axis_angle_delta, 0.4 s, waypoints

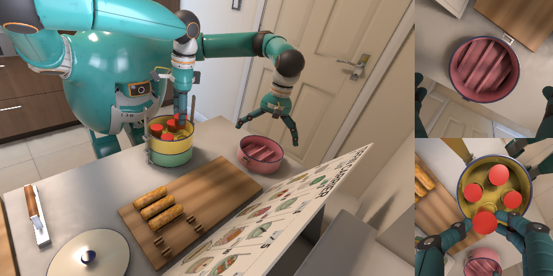R 411 7 962, 1 0 -100, -86 51 -1, 32, tips 0 -25 145, 12 24 146, -12 24 146. L 571 237 904, 1 0 -100, -85 -52 0, 126, tips 0 94 132, 12 -93 134, -12 -92 135. Camera 862 -325 1283, -58 58 -57, 64 76 12

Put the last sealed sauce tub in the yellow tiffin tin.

right position: -1.6 0.0 -0.7; rotation: -0.02 0.32 -0.95 1.8; gripper: 1.8; thumb: 0.0 0.8 -0.2; index: 0.0 -0.5 -0.1; middle: 0.0 -0.6 -0.1
left position: 0.0 0.0 0.0; rotation: 0.85 0.51 0.14 0.3; thumb: 0.0 -0.1 0.1; index: 0.0 0.0 0.0; middle: 0.0 -0.1 -0.1
